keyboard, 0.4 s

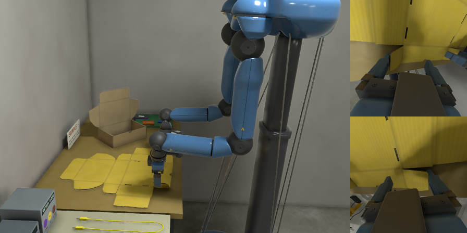R -26 772 1481, -1 97 -24, 5 24 97, 94. L -40 726 1220, 2 92 39, 5 -39 92, 94. Base. Camera 798, 1 34 94, 100 -4 0

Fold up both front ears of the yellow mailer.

L> d3 r6 w40 i1 x51
